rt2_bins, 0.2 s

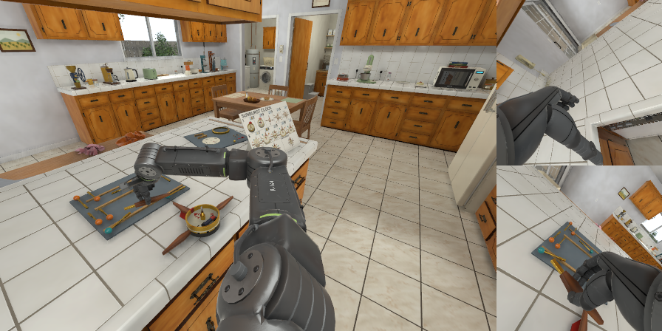R 508 -525 143, 1 0 -100, 88 -48 1, 18, tips 13 24 104, 20 56 105, 5 54 105, -8 33 49, -17 32 46. L 470 200 344, 0 0 -100, -100 0 0, 81, tips 13 10 103, 18 -89 104, 3 -90 105, -11 -90 102, -24 -88 86. Base. Head -77 30. Camera 72 -89 571, 19 -84 -50, -98 -22 0

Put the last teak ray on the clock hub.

0 86 126 129 128 128 86 244 128 128 128 128 128 128 128 128 128 128 128 128 128 128 128 128 128 128 128 128 128 0 128 128 128 128 128 128 128 128 128 128 128 128 128 128 128 128 128 128 128 128
